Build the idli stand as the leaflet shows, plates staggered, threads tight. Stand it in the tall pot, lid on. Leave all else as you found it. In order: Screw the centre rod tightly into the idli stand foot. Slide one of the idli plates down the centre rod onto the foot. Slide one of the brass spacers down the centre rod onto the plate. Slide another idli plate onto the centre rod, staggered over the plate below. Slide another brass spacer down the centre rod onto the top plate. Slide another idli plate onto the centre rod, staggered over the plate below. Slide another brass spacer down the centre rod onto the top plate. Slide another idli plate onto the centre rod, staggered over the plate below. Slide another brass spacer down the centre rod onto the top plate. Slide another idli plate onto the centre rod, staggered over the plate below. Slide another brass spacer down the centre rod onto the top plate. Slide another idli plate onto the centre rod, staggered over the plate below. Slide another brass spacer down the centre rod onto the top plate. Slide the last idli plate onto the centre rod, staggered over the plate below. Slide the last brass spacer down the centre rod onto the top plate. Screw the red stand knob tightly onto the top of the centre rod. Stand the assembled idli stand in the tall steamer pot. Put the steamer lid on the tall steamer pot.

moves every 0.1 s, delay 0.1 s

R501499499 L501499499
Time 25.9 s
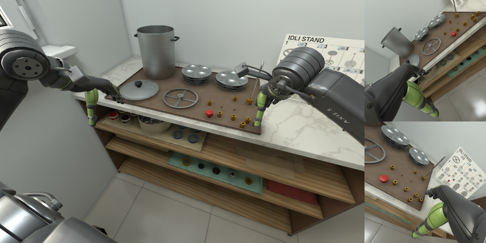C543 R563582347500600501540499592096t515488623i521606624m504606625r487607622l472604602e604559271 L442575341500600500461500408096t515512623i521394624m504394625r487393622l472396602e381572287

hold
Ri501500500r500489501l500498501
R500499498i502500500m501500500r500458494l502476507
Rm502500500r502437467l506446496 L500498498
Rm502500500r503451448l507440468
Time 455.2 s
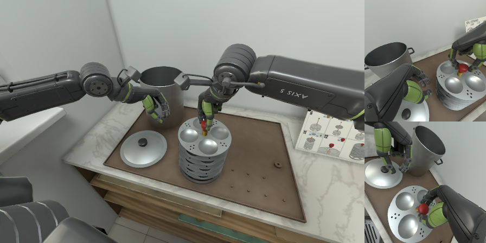C543 R519584338501599483494517598025t515527624i524566626m506568625r491540558l479540553e586536279 L483587348546587481461500408012t515467625i524440625m506440625r490460566l478461559e385550296

R505499498500555499500r499501498l500501499
R506499497500556499500
R505499496500556499500
R504499496499555499500i498490497m500492498r500502499l500501499
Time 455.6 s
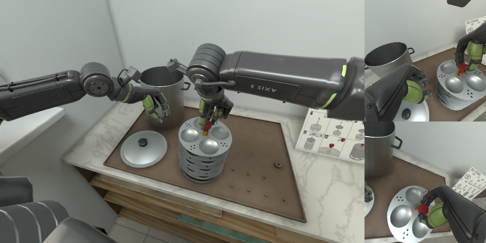C543 R520584338487599489570517570025t515526624i524565626m506567624r490541557l478541551e575530282 L483587348546587481461500408012t515467625i524440625m506440625r490460566l478461559e386550296

R503499495499550500500
R503499495500542500500
R503499495500528499500t501510498i499495499m500496499
R502499496499512499500t500501500i500501500m500500499r500499500
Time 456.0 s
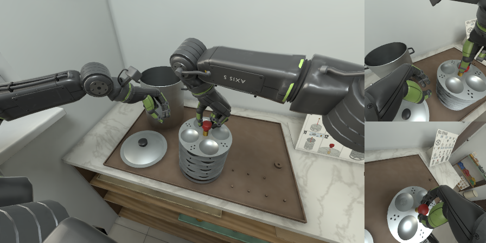C543 R520584337482598499598517510025t515526624i524565625m506567625r490543556l478542551e563531285 L483587348546587481461500408012t515467625i524440625m506440625r490460566l478461559e386550296

Rt500498500i500503500m500503500
Rt499498500i500505500m500505500
Rt499496499i500508500m500506500r500499502l500499501
Rt498497499m500505500r500499503l501498505
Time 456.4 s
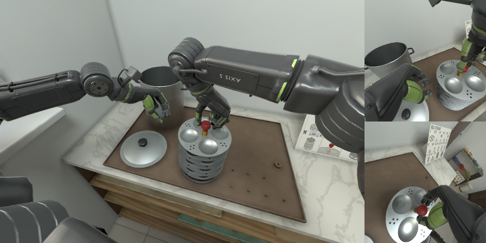C543 R520584337483599500599517504034t516520625i524569625m507570625r490542556l478542551e560531285 L483587348546587481461500408012t515467625i524440625m506440625r490460566l478461559e385550296

R500499498t498498500r500499507l500499503
R500499498500500501500l501499505
R500499498500493501500t500501500m500501501r500499504l500500503
R500499499500479500500r500500502l500500503
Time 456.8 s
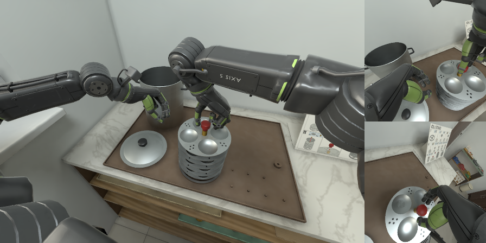C543 R520584337483598499598517505042t514518624i524574625m507574625r490540563l479540556e560531285 L483587348546587481461500408012t515467625i524440625m506440625r490460566l478461559e385550296

R500499500500465500500r500500502l500500502
R500499500500454501500r500500502
R500499500500447501500
R499499500500445500500l500499501
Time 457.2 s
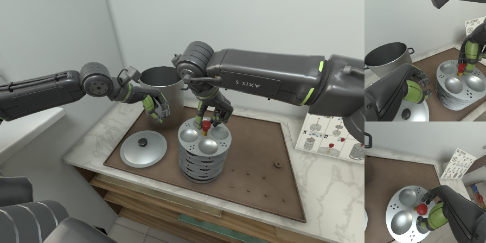C543 R520584338486598490579517559041t515519624i524574625m507575626r490540565l478540558e568530284 L483587348546587481461500408012t515467625i524440625m506440625r490460566l478461559e385550296

R498499499500445500500
R498499499500445501500
R498499499499446501500
R498499498500445501500
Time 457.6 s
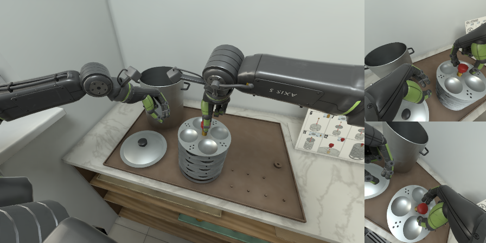C543 R519584338499598483509517598040t515519624i524574625m507575626r490540566l478539559e582532280 L483587348546587481461500408012t515467625i524440625m506440625r490460566l478461559e385550296

R498499498500450501500
R499499498500459500500
R499499498501473500500
R500499498501488500500
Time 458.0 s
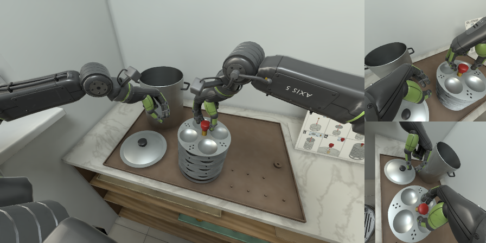C543 R519584338510598486445517582040t515519624i524574625m507575626r490540566l478539559e588540279 L482587348546587481461500408012t515467625i524440625m506440625r490460566l478461559e385550296

hold
hold
hold
Rt500504500i500495500m500494500
hold
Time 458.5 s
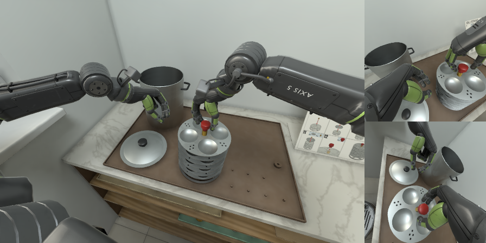C543 R519584338511599487440517578040t515519624i524574625m507574626r490540566l478539559e588541279 L482587348546587481461500408012t515467625i524440625m506440625r490460566l478461559e385550296

R501499498t500504501i500495500m500494500
Rt500504500i500495500m500494500
Rt500504500i500495500m500499500
Rt500505500i500499500m500500499
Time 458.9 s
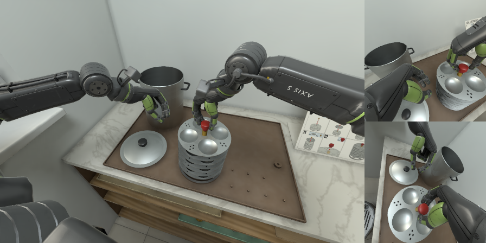C543 R519584338511599487440517578029t515524624i524568626m507568626r490540566l478539559e589541279 L482587348546587481461500408012t515467625i524440625m506440625r490460566l478461559e385550296

Rt500503499i499497499m500496498
Rt501510497i499494498m499492497r500501498l501500499
Rt501513496i499491497m499490497r500500497l501501497
Rt501515496i499491498m500490497
Rt501516496i498490498m500489497r500500497l501500497
Rm500490497r500500497l500500498
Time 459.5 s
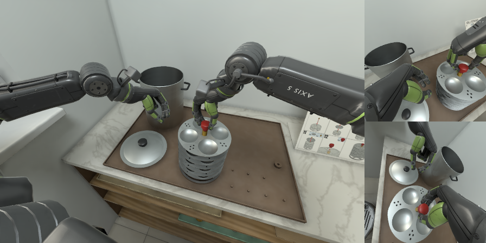C543 R519584338511599487440517578025t515526624i524566625m506567625r490540563l479540556e589541279 L483587348546587481461500408012t515467625i524440625m506440625r490460566l478461559e385550296

R501499498500507500500t502518495r500500497l500500498
R502499498499521500500t502519495i499490497m499489496r500500497l500500498
R503499499499535500500l500501498
R503499499500547499500r499501498l500501498
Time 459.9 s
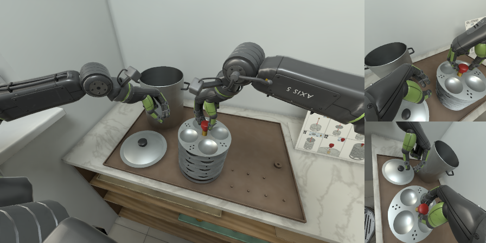C543 R519584338507598484458517589025t515527624i524566626m506567626r491540559l479540554e588540279 L483587348546587481461500408012t515467625i524440625m506440625r490460566l478461559e385550296

R504499498500553499500
R505499498500555499500
R505499498500556499500i498489497m500489496r500501499l500501499
R505499497500556499500
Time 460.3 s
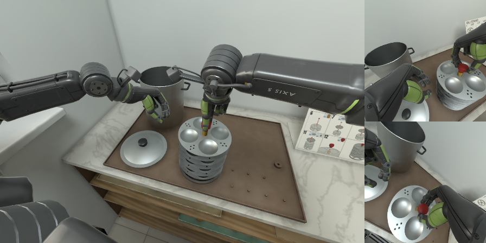C543 R519584338493598484535518592025t516526624i524566625m506566625r490541558l478541552e581532280 L483587348546587481461500408012t515467625i524440625m506440625r490460566l478461559e385550296

R504499496500555499500
R504499496500555499500t499519494i498490497m500491497r500501499l500500499
R504498496500550499500
R503498495500541500500
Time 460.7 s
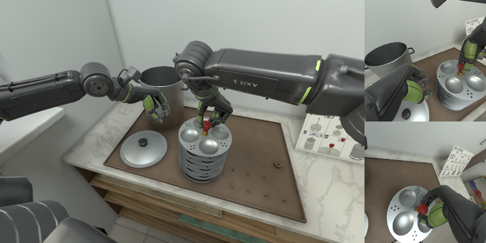C543 R520584338484599494591517537025t516526624i524565625m506566625r490542556l478542551e567530284 L483587348546587481461500408012t515467625i524440625m506440625r490460566l478461559e386550296

R502499496500528500500t500510498i499495499m500495499
R502499497499513500500t501500500i500501500m500499500
Rt501498500i500503500m500502500l500500501
Rt501498500i500505500m500505500
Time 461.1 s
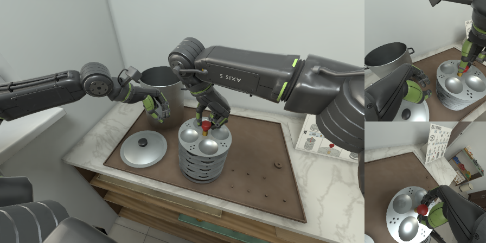C543 R520584337483599500598517504028t516523625i524566625m507565626r490542556l478542551e560531285 L483587348546587481461500408012t515467625i524440625m506440625r490460566l478461559e386550296

Rt500496500i500508500m500509500r500499502l500500501
Rt499496499r500497503l501497503
R500499498r500499506l501499503
Rt499500500r500499504l501498504
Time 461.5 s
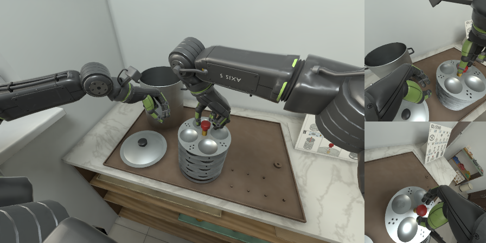C543 R520584337483598499598517504041t516518624i524574625m507574626r490540559l478540553e560531286 L483587348546587481461500408012t515467625i524440625m506440625r490460566l478461559e385550296

R500499499500492500500t499501500r500500503l501499505
R500499499500479500500r500500502
R500499500500465501500t500501500r500500502
R500499500500454501500r500500502l500500501
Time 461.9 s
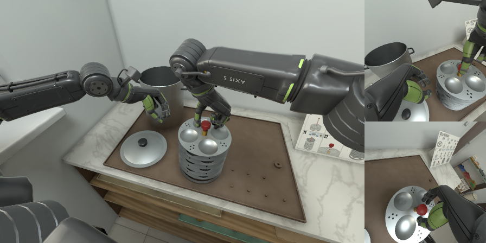C543 R520584337483598495595517525041t515518624i524574625m507575626r490540563l479539558e562531285 L483587348546587481461500408012t515467625i524440625m506440625r490460566l478461559e385550296

R500499500500447501500r500500502
R499499500500445501500r500500502l500500501
R498499500500445500500
R498499499500446500500
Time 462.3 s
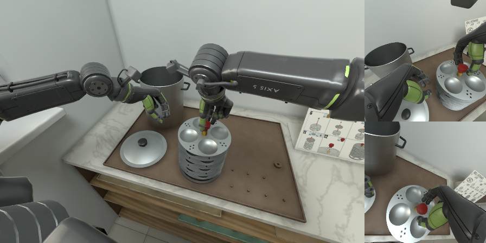C543 R519584338491598484548518586041t515519624i524574625m507575626r490540566l479539559e575530282 L483587348546587481461500408012t515467625i524440625m506440625r490460566l478461559e385550296

R498499498500446501500
R498499498500445501500
R498499498500450501500
R499499498500459501500
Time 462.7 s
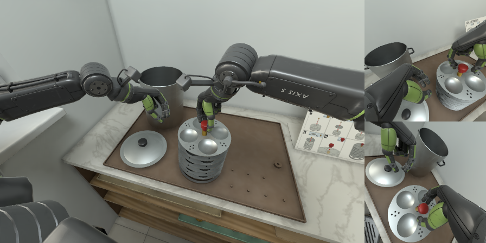C543 R519584338506598483469518593041t515519624i524574625m507575626r490540566l479539560e586536279 L482587348546587481461500408012t515467625i524440625m506440625r490460566l478461559e385550296

R500499498501473500500
R500499498501488500500
hold
R501499498
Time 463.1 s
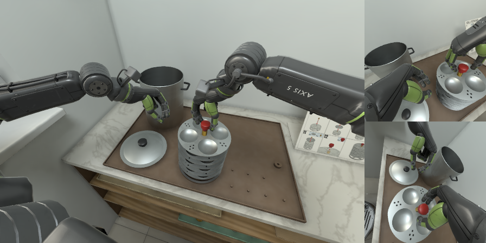C543 R518584338511599487440517578041t515519624i524574625m507575626r490540566l479539560e588541279 L482587348546587481461500408012t515467625i524440625m506440625r490460566l478461559e385550296

R501499498500500500500
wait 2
R501499498t500505500i500495500m500494499
hold
Ri500495500m500495500
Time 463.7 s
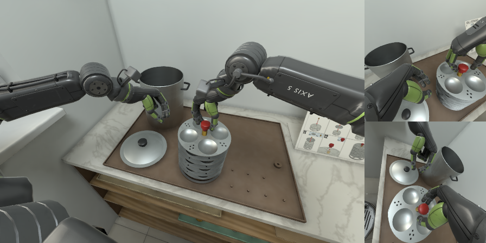C543 R519584338510599487440517578035t515521624i524572625m507571625r490540566l479539560e589541279 L482587348546587481461500408012t515467625i524440625m506440625r490460566l478461559e385550296

Rt500504500i500495500m499500500
Ri500495500m500501500
Rt500504500i499500500
Rt500501500i499499500m500499500
Rt500507499i499495499m500495499r500500499l500501499
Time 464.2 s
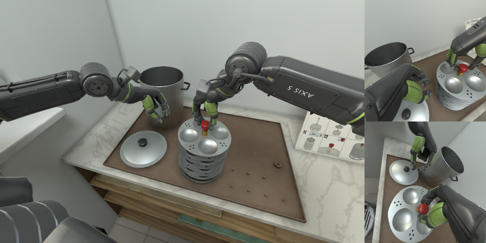C543 R519584338510599487440517578029t515526624i524569626m506571625r490540566l479539560e589541279 L482587348546587481461500408012t515467625i524440625m506440625r490460566l478461559e385550296

Rt501514496i499490497m500492497r500500497l501500497
Rt501516495i499490497m500492497l501500497
Rt501512497i499492498m500494498r500500497l501500497
Rr500500497l501500497
R502499499500508500500r500500497
R503499499500522500500r500500497l500500498
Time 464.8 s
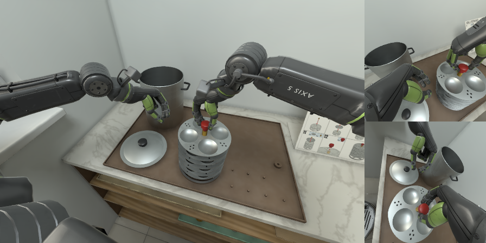C543 R519584338510599487440517578026t515527624i524567625m507569625r490540562l479539556e589541279 L483587348546587481461500408012t515467625i524440625m506440625r490460566l478461559e385550296

R503499499500536499500
R504499499500547499500t501513496i498491498r500501497l500501498
R505499499500553499500t501516495i498490497m499492497
R505499499500556499500t501517495i498489497
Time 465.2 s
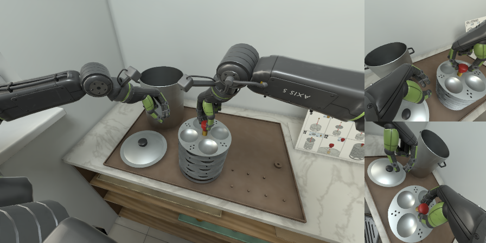C543 R519584338502599483485517597026t516527624i524567625m507569625r491540559l479539553e586536279 L483587348546587481461500408012t515467625i524440625m506440625r490460566l478461559e385550296

R506499498500558499500r499501499l500501499
R506499497500558499500m500492498
R506499496500559499500m500493498r500501499
R505499496500558499500
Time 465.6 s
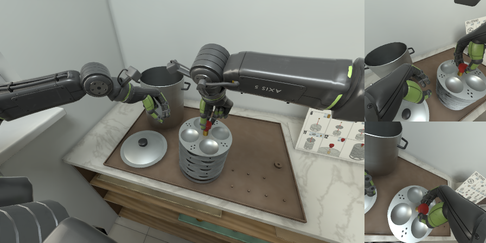C543 R520584338488598487563518575025t516527624i524566625m506568624r490541557l479541552e575530282 L483587348546587481461500408012t515467625i524440625m506440625r490460566l478461559e386550296

R504499495500553499500r500502499l500501499
R503499495499544499500
R503499495499531499500t500510498i499495499m500497499r500501500
R503499496499515499500t500501500i500499500m500499500r500499500l500499501
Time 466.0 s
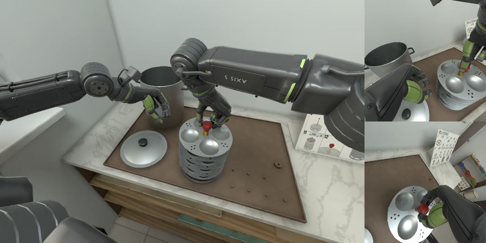C543 R520584337482598499598518509025t516526624i524566625m506568624r490543556l478542551e562531285 L483587348546587481461500408012t515467625i524440625m506440625r490460566l478461559e386550296

Rt500499500i500502500m500502500
R502499496500501500500t500498499i500505500m500505500r500499500
Rt499498499i500508500m500506500r500499502l501500501
Rt498498499r500499504l500500502
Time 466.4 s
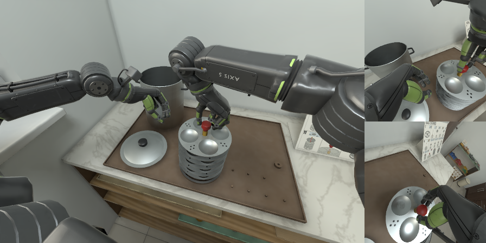C543 R520584337483598501598517495033t517521625i524568625m506570624r490542556l478541552e559532285 L483587348546587481461500408012t515467625i524440625m506440625r490460566l478461559e385550296

Rt497499500m500502501r500499503l501499505
Rm500501501r500499506l500499503
R500499499500493500500
R500499500500480500500r500500504l500500502
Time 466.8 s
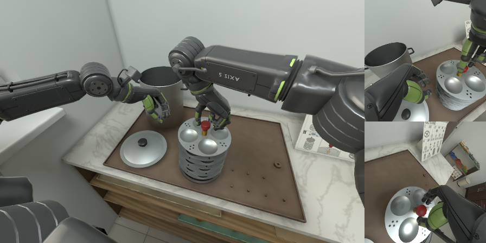C543 R520584337483598501598517495040t515519624i524574625m506574625r490540561l479540556e559532286 L483587348546587481461500408012t515467625i524440625m506440625r490460566l478461559e385550296

R501499500500465500500t500501500
R500499500500453501500r500500502
R500499500500446501500l500500502
R499499500500443500500
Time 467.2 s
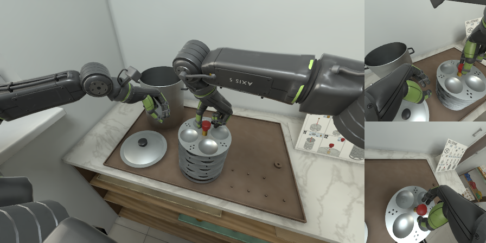C543 R520584337484598493589518543040t514519624i524574625m506574625r490540565l478540557e567530284 L483587348546587481461500408012t515467625i524440625m506440625r490460566l478461559e385550296

R498499500500443500500l501499502
R497499499500443501500
R498499498500444501500
R498499498500445501500
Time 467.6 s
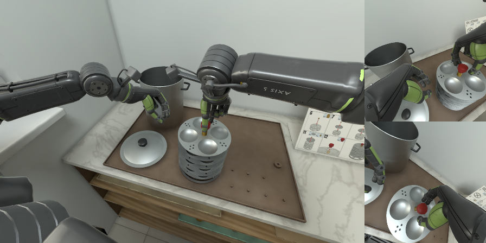C543 R519584338496598483524517595039t515519624i524574625m506574625r491540566l479539560e581532280 L483587348546587481461500408012t515467625i524440625m506440625r490460566l478461559e385550296

R498499498500448500500
R499499498500456500500
R499499498500469501500
R500499498500485501500
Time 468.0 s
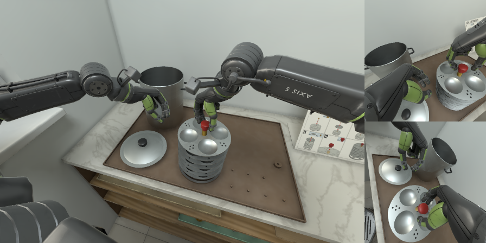C543 R519584338509598485451517586039t515519624i524574625m506574625r491540566l479539560e588540279 L482587348546587481461500408012t515467625i524440625m506440625r490460566l478461559e385550296

hold
hold
Rt500504500i500497500m500496500
Rt500505500i500495500m500495500
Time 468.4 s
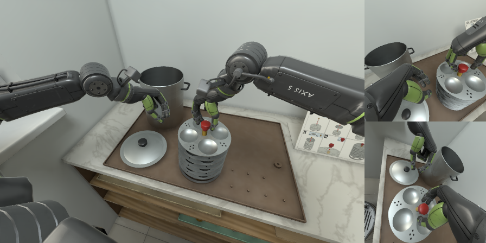C543 R519584338510599486440517578039t515520624i524574625m506574625r491540566l479539560e589541279 L482587348546587481461500408012t515467625i524440625m506440625r490460566l478461559e385550296

R501499499i500495500m500495500
Rt500504500i500495500m500495500
Rt500504500i500495500m500500499
Rt500504500i499500500
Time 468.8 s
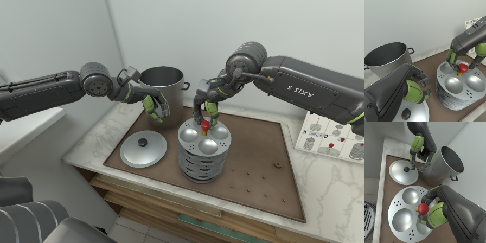C543 R519584338510599486441517579029t515525624i524568626m506569626r491540566l479539560e589541279 L482587348546587481461500408012t515467625i524440625m506440625r490460566l478461559e385550296

Rt501505499i499497499m500496499l500500499
Rt501511497i499494498m500492498r500500497l500500498
Rt501513497i499492498m500491498l501500497
Rt501513497i499491498r500500497
Ri499492498r500500497l501500497
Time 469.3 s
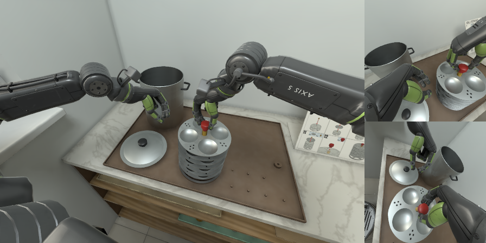C543 R519584338510599486441517579026t515527624i524567625m507568625r491540564l479539557e589541279 L482587348546587481461500408012t515467625i524440625m506440625r490460566l478461559e385550296

R501499498500511499500
R502499499500525499500r500500497l500500498
R503499499500539499500t502514496m499492497r499500497l500500498
R504499499500549499500l500500498
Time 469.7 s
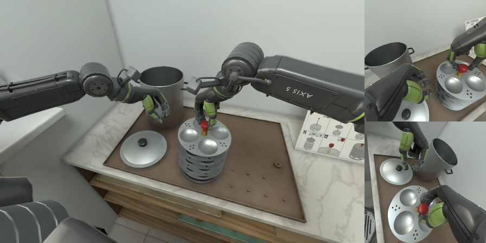C543 R519584338507598484463518591026t514527624i524567625m507568625r491539560l479539555e588539279 L483587348546587481461500408012t515467625i524440625m506440625r490460566l478461559e385550296

R504500499501554500500t502516495i499491498m499491497r500501498l500501498
R505499498501556500500t501517495m500491497r500501498
R505499498500555499500t500513497i498493498m500493498l500501499
R505499497500555499500t500514496i498492498r500501499l500501499
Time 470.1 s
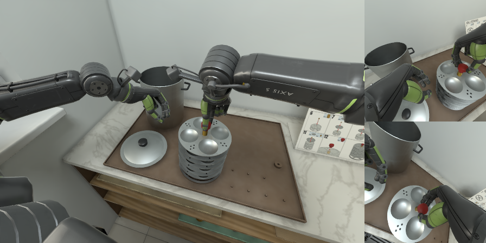C543 R520584338492599485541517590025t516527624i525567625m506567625r490540558l479540552e581531281 L483587348546587481461500408012t515467625i524440625m506440625r490460566l478461559e385550296

R504499497500555499500t500516496i498491498m500492498
R504499496500555500500t500519495r500502499l500501499
R504499496500548500500t501520494i498491498m500492497
R503499496499538500500t501518495i499493498m499493497
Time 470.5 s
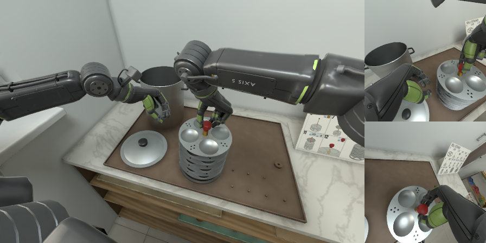C543 R520584338483598495593517532025t515526624i524566625m507566625r490542556l478541551e567530284 L483587348546587481461500408012t515467625i524440625m506440625r490460566l478461559e386550296

R502499496499523500500t500507498i499497499m500497499r500499500
R502499497500509500500t500499500i500501500m500501500
Rt500498500i500504500m500503500
Rt500497500i500506500m500506500
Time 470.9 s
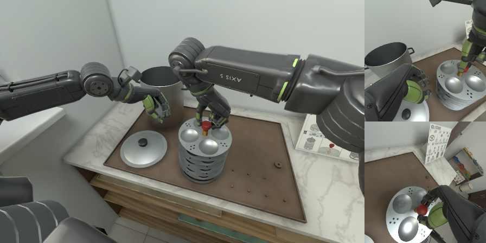C543 R520584337483599500599517503029t515522625i524566625m506566625r491541556l478541551e560531285 L483587348546587481461500408012t515467625i524440625m506440625r490460566l478461559e386550296

Rt500496499i500507500m500508500r500499502l500499501
Rt499497499i500505500r499500505l500498505
Rr500499505l500499504
R499499498500498500500t499501500l500499503
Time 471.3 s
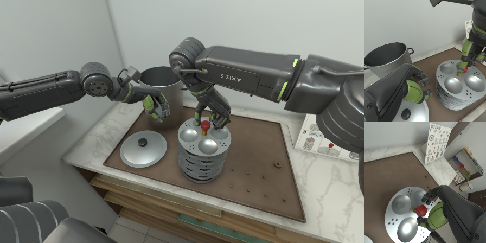C543 R520584337483599500598517504041t515518624i524573625m506574625r490540560l478540554e560531285 L483587348546587481461500408012t515467625i524440625m506440625r490460566l478461559e385550296

R500499499500488500500r500500502l500500502
R501499499500475501500r500500502
R500499500500461501500r500500502l501500502
R500499500500451500500r500500502
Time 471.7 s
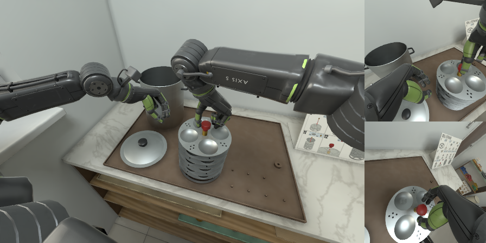C543 R520584337483598495594518530041t515519624i524574625m506574625r490540563l478540557e563530285 L483587348546587481461500408012t515467625i524440625m506440625r490460566l478461559e385550296

R499499500500447500500r500500502l500500502
R498499500500446501500l500500502
R498499499499445501500r500500502
R498499499500445500500
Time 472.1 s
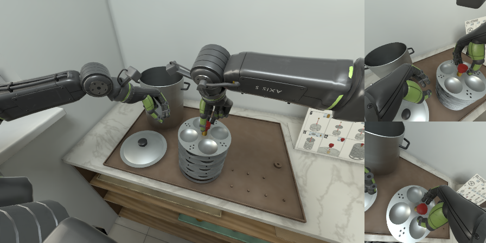C543 R519584338492598484543517589040t515519624i524574625m506574625r490540565l478539559e576530282 L483587348546587481461500408012t515467625i524440625m506440625r490460566l478461559e385550296

R498499499500445501500
R498499498500446501500
R499499498500453501500
R499499497500462500500
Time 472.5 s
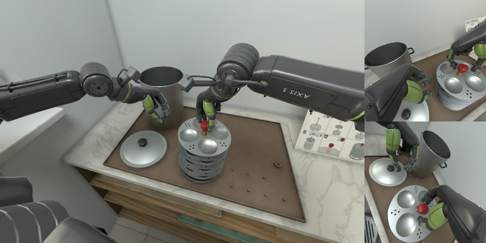C543 R519584338506598484465517592040t515519624i524574625m506574625r490540566l478539560e587537279 L482587348546587481461500408012t515467625i524440625m506440625r490460566l478461559e385550296

R500499498500477500500
hold
hold
R501499498501500500500
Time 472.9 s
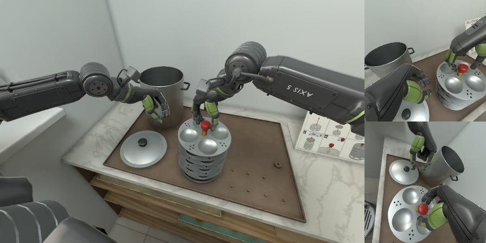C543 R519584338511598486440518578040t515519624i524574625m506574625r490540566l478539560e588541279 L482587348546587481461500408012t515467625i524440625m506440625r490460566l478461559e385550296

R501499498
R501499498500500500500
Rt500503500i500497500m500497500
Rt500505500i500495500m500496500
Rm500496500
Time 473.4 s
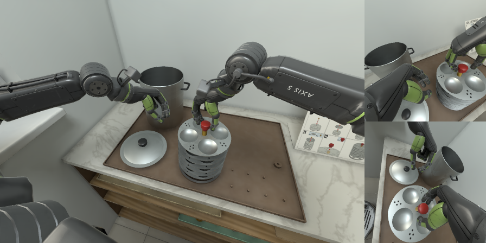C543 R519584338511598486440517578039t515519624i524573625m506574625r490540566l478539560e589541279 L482587348546587481461500408012t515467625i524440625m506440625r490460566l478461559e385550296

Rt500504500i500495500m500496500
R501499498t500503500i500495500m500496500
Rt500503500i499500500m500499500
Rt500504500m500501500
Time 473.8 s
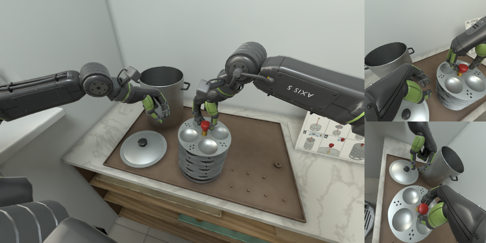C543 R519584338511599486440517578029t515525624i524568626m506569625r490540566l478539560e589541279 L482587348546587481461500408012t515467625i524440625m506440625r490460566l478461559e385550296

Rt501504499i499496499m500497499r500500499
Rt501511497i499491498m500493498r500500497l500500498
Rt502517495i499487497m499489497l501500497
Rr500500497
Rt501517495r500500497l501501498
